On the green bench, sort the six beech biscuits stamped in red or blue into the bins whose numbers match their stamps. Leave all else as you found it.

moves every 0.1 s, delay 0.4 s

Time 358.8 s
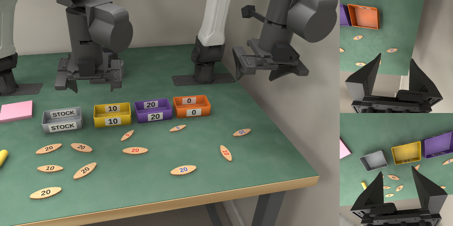C534 R458583398500600502599500516075 L548576399499600500599501515075

hold
R493500500499500499500 L497507492499499500500
R481499502497501497500 L492517480498497499483
R464500507496501497500 L487525465496495499500
R445497513495500496500 L481530451494494498483
R434493515 L476535442493493498500
R429493516494499495500 L474536439492491497500
R427497517 L474534438491490497500
R426501519495498498500 L474535441491489496500
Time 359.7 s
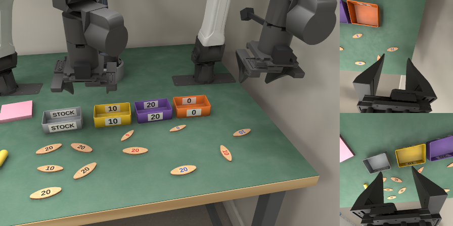C534 R453585400498600502599501516075 L546578396499600498599501516047

R424502521496498500500 L475536447493489497500
R422502525497498501500 L477536455495489497500
R425502524497498501500 L482533467497490497500
R430503521497498501500 L487529481500492498500
R440504517498497501500 L493523490501493498500
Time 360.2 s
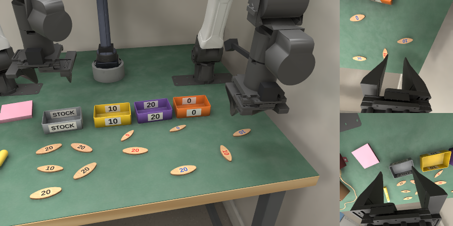C534 R429583407502600499599498514075 L537590380500600494598501522041

R452505514498497502500
R465505510499496502500
L499509499
hold
hold
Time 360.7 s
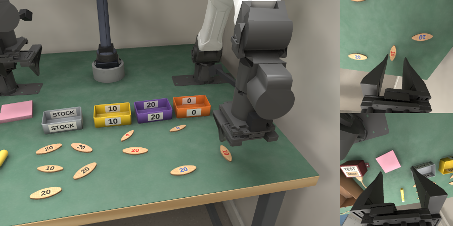C534 R407583414503600495599497512075 L532600372502600493596500529041

L499510500
R494502503 L497519496501500499500
L494529492500500499500
L494534494
L493536499502499499500
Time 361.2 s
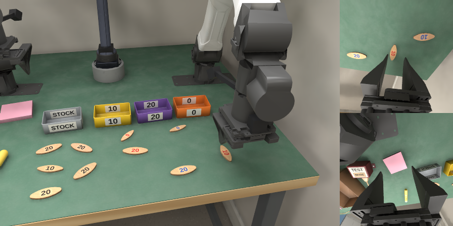C534 R401583415503600494599498514075 L531600372502600492595500531041

L495529502
hold
hold
L499511500501499498460
hold
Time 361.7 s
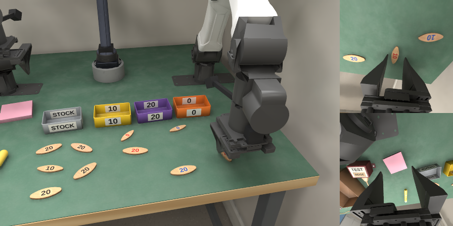C534 R401583415503600494599498515075 L530606370502600492595500531041

hold
L501510501501500498500
hold
hold
L492492504500504498500
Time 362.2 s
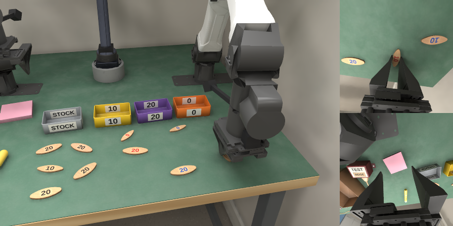C534 R401583415503600494599498515075 L529608370502600493595501531018

L484476508499509498500
L473472516500516498500
L463471525501523498500
L458471531501528498500
L458476535502531498500
L459483536502531498500
L460488534502532497500
L460489531501531498500
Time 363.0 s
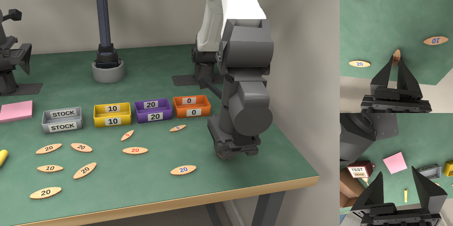C534 R401583415503600494599498515075 L524604372502600492597500524017

L460489529500532498500
L459489527499531498500
L460489526499531498500
L459490527499531498500
L460491528499531498500
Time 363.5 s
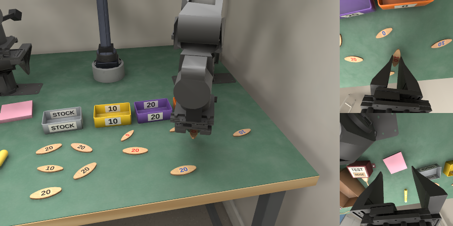C534 R401583415503600494599498515075 L509599381501600493600499492017

L458493526499531498500
L457495525499531497500
L456496524499531497500
L456496524499531498500
L456497522498531498500
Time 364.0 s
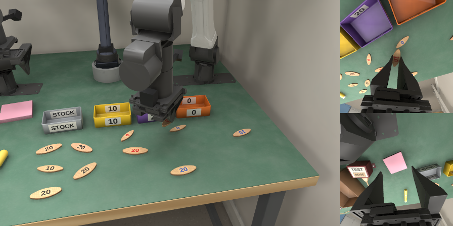C534 R401583415503600494599498515075 L493596389498600492592498460017

L455498520498531499500
L454501516497531499500
L455505514497530499500
L467511512499526498500
L481515511500520497500
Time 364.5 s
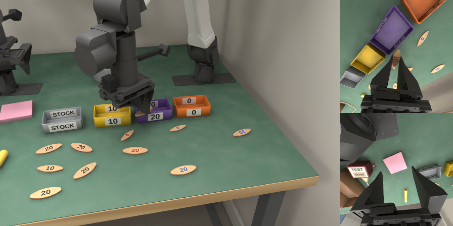C534 R401583415503600494599498515075 L478596398497600493574497432017

L491514506500514497500
hold
hold
hold
L497504500500502497500
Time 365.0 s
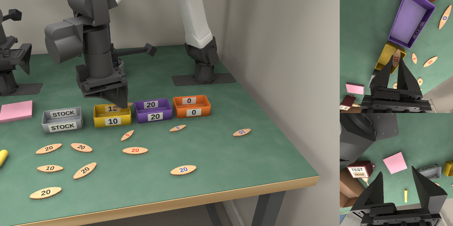C534 R401583415503600494599498515075 L464597405495600493550496414017

L492500499
L488499499500500498500
L483498498499499499500
L483498497498499501500
L487501497
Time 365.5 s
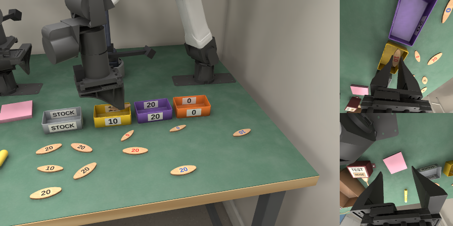C534 R401583415503600494599498515075 L463597405494600492545496411017

hold
hold
L495503498
L496502498499499500500
hold
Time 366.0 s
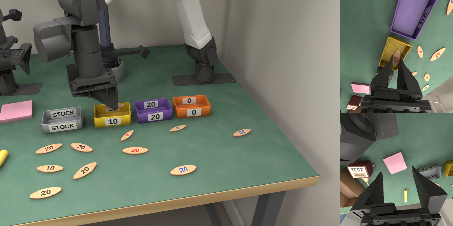C534 R401583415503600494599498515075 L459596404494599492545495411017

hold
L496518501500499499500
L497532502
L498539504501499498500
L502541505502499496510
L502534505502500496505
hold
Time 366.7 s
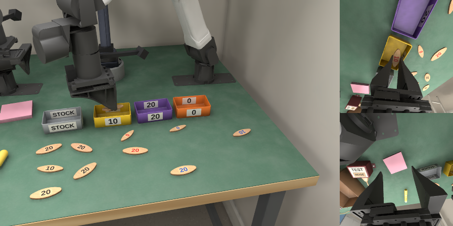C534 R401583415503600494599498515075 L458597404493599492545495411017

hold
hold
hold
L502484502
L504463501499501499500
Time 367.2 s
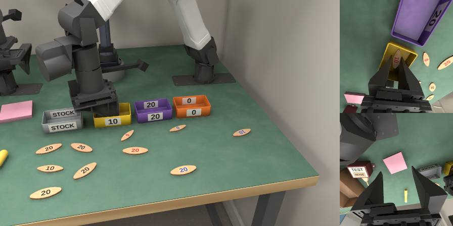C534 R401583415503600494599498515075 L459606405496600493545496411022

L507452495498506499500
L509446485496511500500
L514455470496515500500
L523472458497517498511
L532489446498517495500
L538500437499516494522
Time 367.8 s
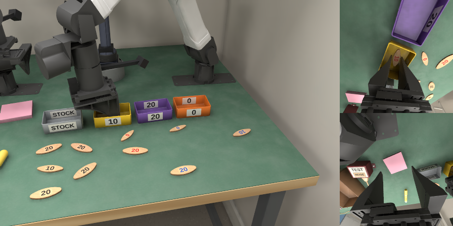C534 R401583415503600494599498515075 L460602405497600495545496411022

L537510432498517494500
L533516431498518495500
L529518438498518496500
L524517447498518497500
L519518464500516497500
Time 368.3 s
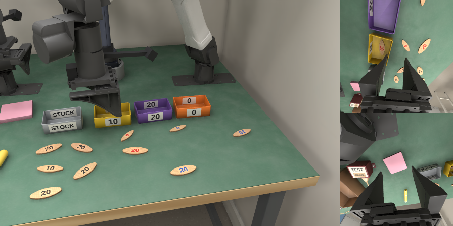C534 R401583415503600494599498515075 L466593391495599490533493406044

L514520480502513497500
L508517490
L504514495502507498500
hold
hold
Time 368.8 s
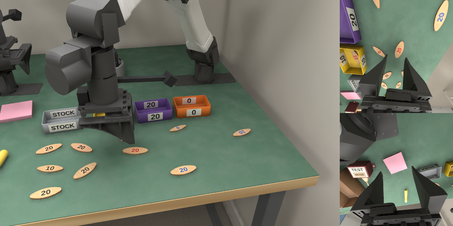C534 R401583415503600494599498515075 L475598374497599490519491402044

L502520497501502500500
L501530497
L503536500
L505537503502501499500
L505531502
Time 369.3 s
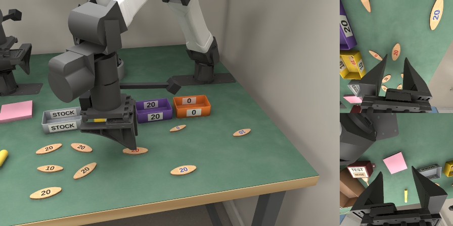C534 R401583415503600494599498515075 L476600373498600491513492401044

hold
hold
L502515499501500500460
L502514499501500500460
L502514501502500500464
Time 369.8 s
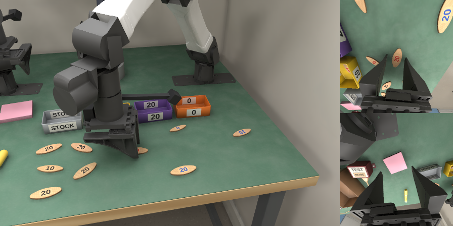C534 R401583415503600494599498515075 L477606374498600492512492401044

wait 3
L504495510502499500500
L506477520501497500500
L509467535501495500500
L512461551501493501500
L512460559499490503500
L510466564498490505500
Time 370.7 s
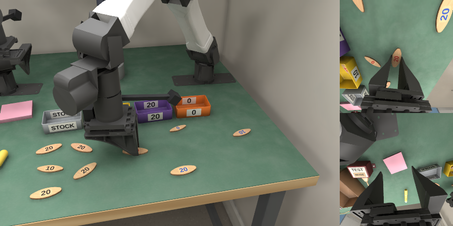C534 R401583415503600494599498515075 L477606373498600491512491401021

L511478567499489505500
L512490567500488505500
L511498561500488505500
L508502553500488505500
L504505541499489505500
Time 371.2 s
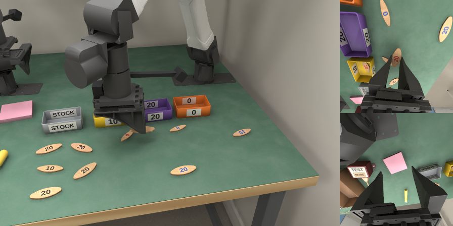C534 R401583415503600494599498515075 L480596385497599490517491402022

L501507527499491504500
L499506516
L497504508499495503500
hold
hold
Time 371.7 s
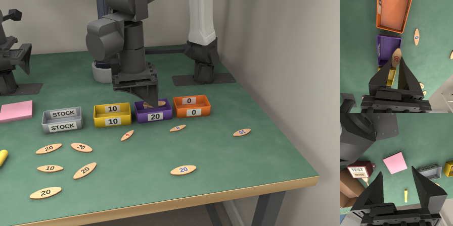C534 R401583415503600494599498515075 L485595406497600492527493404021

L492506499
L490514497
L490522497
L492529500501500501500
L496533503
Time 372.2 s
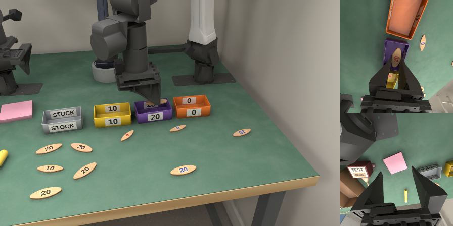C534 R401583415503600494599498515075 L486596410496600491532493405021

L499531505503500499510
L499523505502500499505
hold
hold
hold
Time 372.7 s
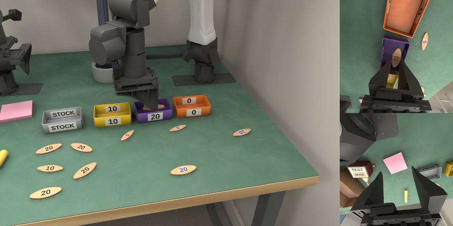C534 R401583415503600494599498515075 L484601409495599490532492406021

hold
hold
hold
L503487504
L506469503500499498500
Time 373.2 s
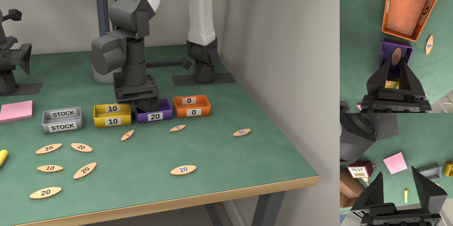C534 R401583415503600494599498515075 L484605409496599491532493406026

L506458498500498499500
L505451487499496501500
L508458467498496502500
L517473451500497500509
L528489438502497497500
L534501430504499495512
L535510428505501495500
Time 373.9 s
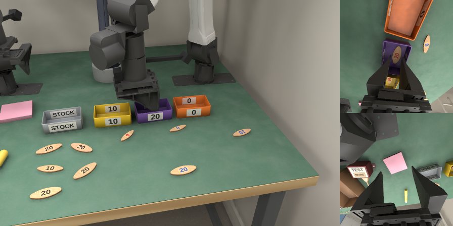C534 R401583415503600494599498515075 L485600408497600492533493406026

L535512428504502496500
L533512426503502498500
L531512426502502499500
L526513432502502499500
L521515442502501500500
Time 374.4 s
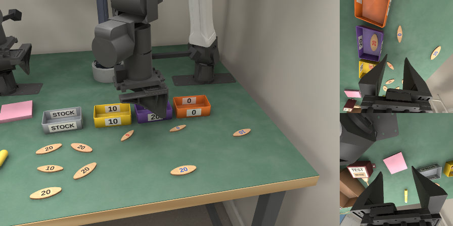C534 R401583415503600494599498515075 L492593389497599489539491409045

L515515458502502500500
L509514473502502500500
L504511486
hold
L500506497
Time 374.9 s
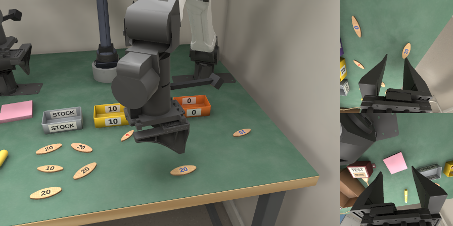C534 R401583415503600494599498515075 L502597363499599488541489410045

hold
L500507499
L501519500
L502532503503501501500
L503538506504501501500
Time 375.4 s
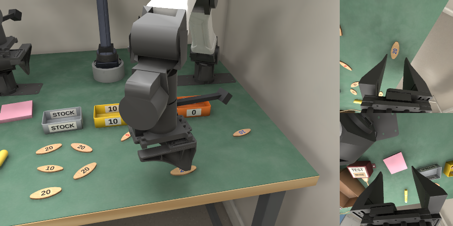C534 R401583415503600494599498515075 L504599356500599488540489409045

L504540509505501500500
L503532507
hold
hold
L501513499501500501460
L501513499501500501460
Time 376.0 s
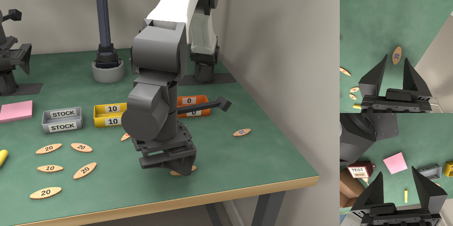C534 R401583415503600494599498515075 L504605358500600491540492409045

L501513501502500501466
hold
hold
hold
L497493510501500501500
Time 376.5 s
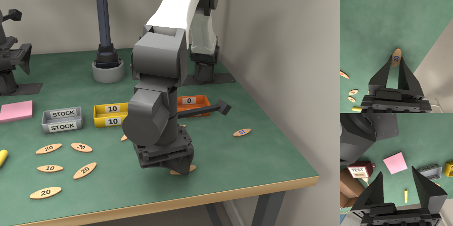C534 R401583415503600494599498515075 L504607358500600491540491409022

L493476521
L486467538500500501500
L480463555
L472462566498500503500
L467468571497500504500
L467478574498499504500
L468488575499498504500
L469494574499497505500
L469497574499497505500
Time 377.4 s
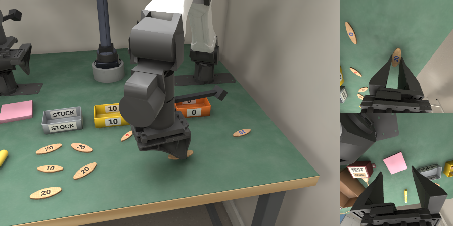C534 R401583415503600494599498515075 L501600368500600491539492408021

L471499567499497506500
L475502558
L481504543
L487506529
hold
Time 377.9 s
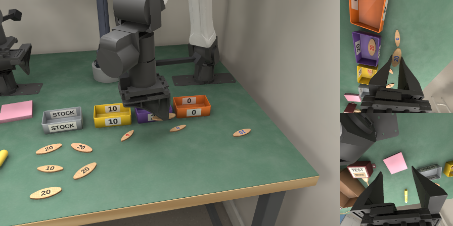C534 R401583415503600494599498515075 L491595393498600492536493407021

L494503508499497503500
hold
L496499502
L496501502
L494513501
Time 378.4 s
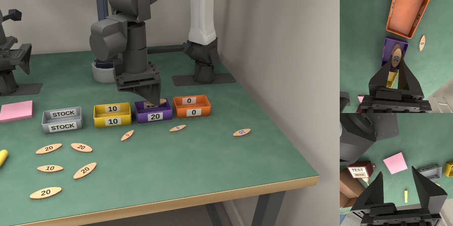C534 R401583416503600494599498515075 L485596409496600492537494407021

L492527499500499501500
L493532500
L495533502502500500510
L497527502502500499505
hold
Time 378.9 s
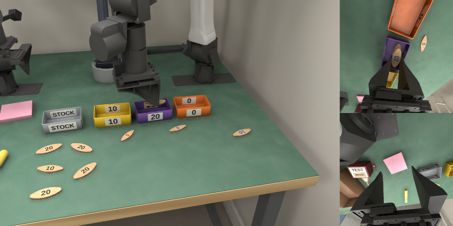C534 R401583416503600494599498515075 L485597409495600492538494408021

hold
hold
hold
hold
L499506504
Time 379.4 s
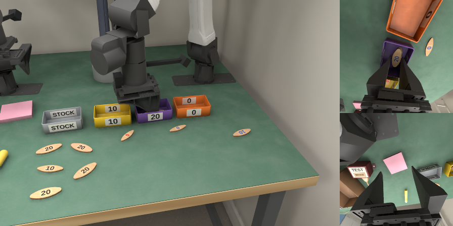C534 R401583416503600494599498515075 L484605409496600492539495408026

hold
L500503504
L502489504501500499500
L506473503500499498500
L509462497499495499500
L510455487498491501500
L516460475497489503500
L526474467498488502505
L537491462499488501500
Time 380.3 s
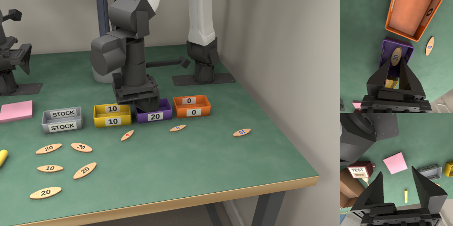C534 R401583416503600494599498515075 L484604409496600492538495408026

L541503462499490500505
L538513469501491499500
L532520478503493498500
L522521485503495499500
L513518490502496500500
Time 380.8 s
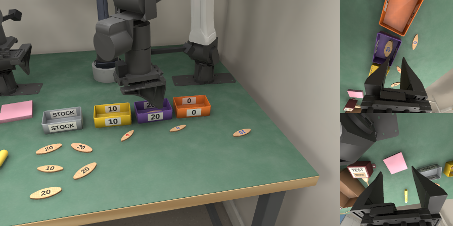C534 R401583416503600494599498515075 L490594402495599489549493413031

hold
hold
L501509500502500500500
L501508501
hold
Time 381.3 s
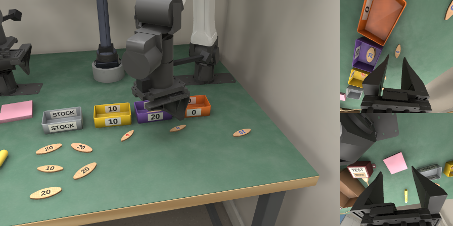C534 R401583416503600494599498515075 L501598394498600491557494418036

L501509501
L500517499501500500500
L499526497500500501500
L500531499501500501500
L501532502502501500500
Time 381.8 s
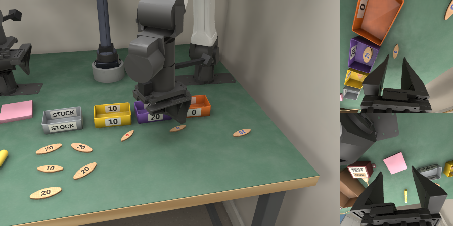C534 R401583416503600494599498515075 L501599393498600490558493419036

L501525502
L501517500
hold
L500508499501500501463
hold
